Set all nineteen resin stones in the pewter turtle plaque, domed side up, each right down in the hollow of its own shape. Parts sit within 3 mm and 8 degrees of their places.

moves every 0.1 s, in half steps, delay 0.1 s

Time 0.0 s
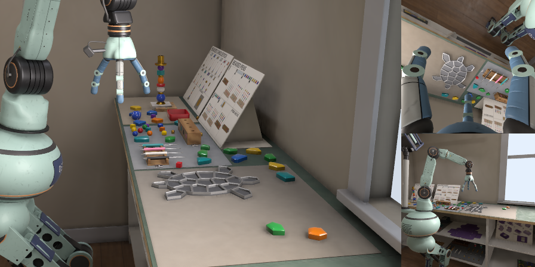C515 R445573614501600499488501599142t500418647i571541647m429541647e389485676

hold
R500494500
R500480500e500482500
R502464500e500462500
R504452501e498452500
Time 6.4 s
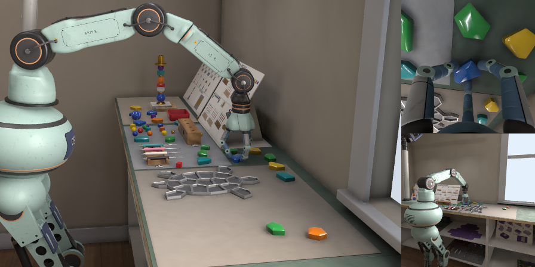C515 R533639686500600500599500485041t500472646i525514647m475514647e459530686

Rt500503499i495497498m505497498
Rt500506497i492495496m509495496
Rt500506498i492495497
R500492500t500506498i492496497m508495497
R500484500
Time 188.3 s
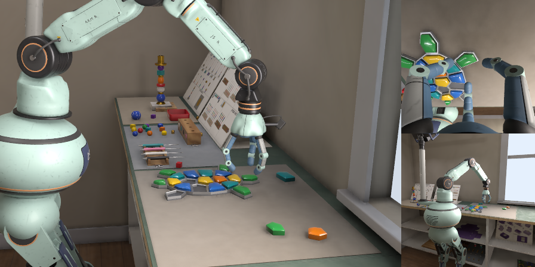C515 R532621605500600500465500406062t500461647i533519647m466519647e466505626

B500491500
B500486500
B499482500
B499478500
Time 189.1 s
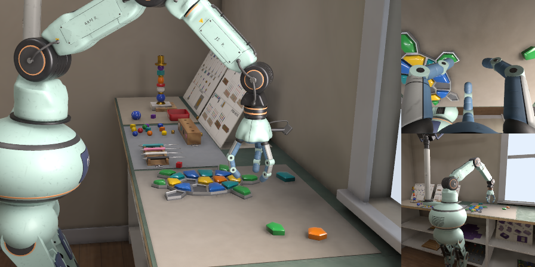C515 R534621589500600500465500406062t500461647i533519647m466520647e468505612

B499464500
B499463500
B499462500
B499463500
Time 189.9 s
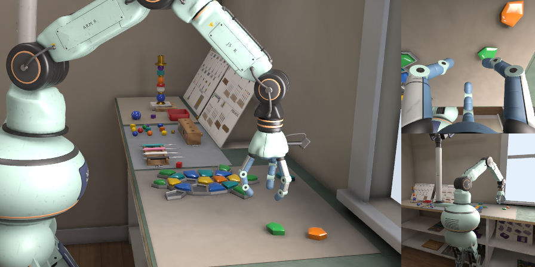C515 R540621558500600500465500406062t500461647i533519647m466520647e474505580

B500471500
B499474500
B499478500
B500483500
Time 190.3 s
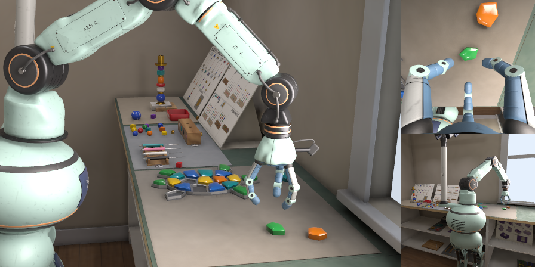C515 R542621546500600500465500406062t500461647i533519647m466520647e476505568

B500488501
B500492501
hold
hold
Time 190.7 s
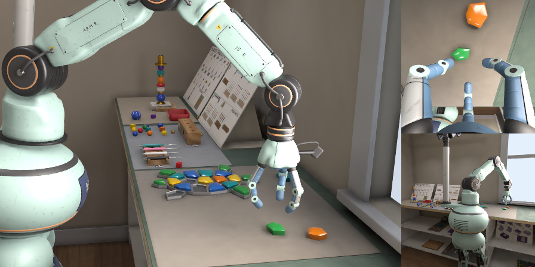C515 R543621542500600500465500406062t500461647i533519647m466520647e477505562

hold
hold
hold
R500500500500494500500
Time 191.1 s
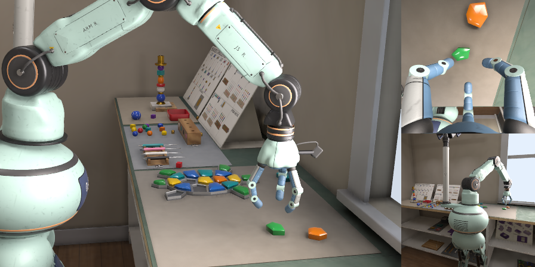C515 R543621542500600500465500406062t500461647i533519647m466520647e477505562

R500500502500486500500
R501500502500470500500
R503500505500452500500
R503500505500436500500
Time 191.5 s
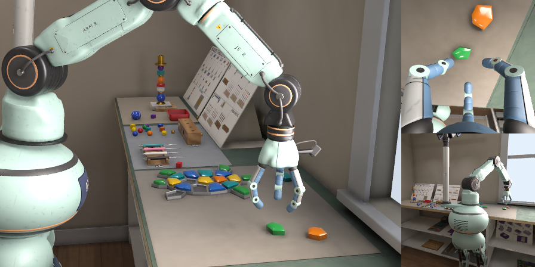C515 R543621542500600500481500402062t500461647i533519647m466520647e477505562

R502500507500428500500
R502500507502424500500
R502500507502424500500
R502500507500422498500
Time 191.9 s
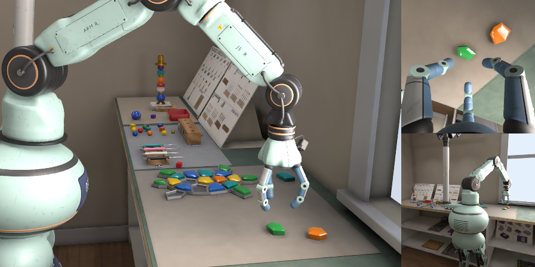C515 R543621544500600500535500406062t500461647i533519647m466520647e477505563

R504500507500422498500
R504500507500424500500
R502504507500424500500
R502512507502424500500
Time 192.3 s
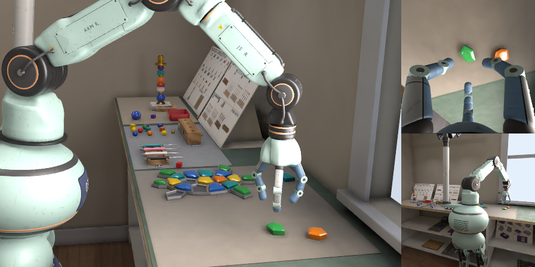C515 R544621545500600500580500440062t500461647i533519647m466520647e478505564

R502524507502428500500
R503536505500442500500
R503542503500460500500
R501534502500478500500
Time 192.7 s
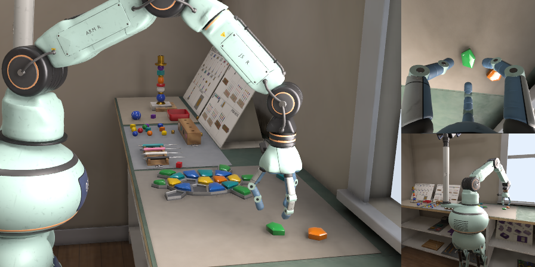C515 R545627546500600500599500484062t500461647i533519647m466520647e479508564

R500520502500492500500
R500508500
hold
hold
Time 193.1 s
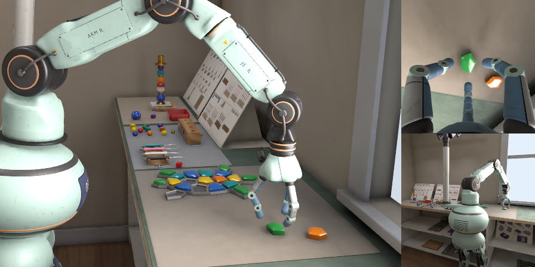C515 R545631547499600500600501491062t500461647i533519647m466520647e481511564

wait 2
R498514500t500505500i496497500m505497500
R499528498
R499532498t500505500i496498500
R500528500t500503499i496498499m505497498
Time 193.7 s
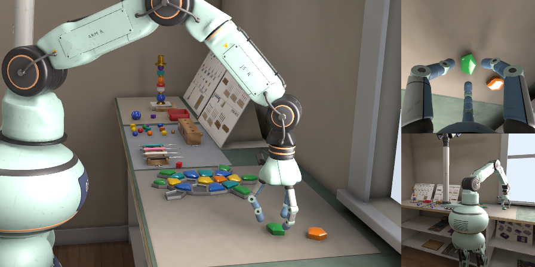C515 R545634546499600500600501491056t500464647i531518647m469518647e482513564

R500520500t500501500i499500500m501499500
R500514500
hold
hold
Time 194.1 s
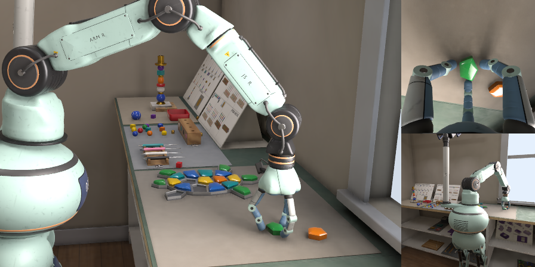C515 R545638546499600500600501491050t500467646i529517646m472516647e483516563

Rm499501500
Rt500505500i496498500m505498500
hold
Rt500505500i496497500
Rt500505500i496497500m504497500
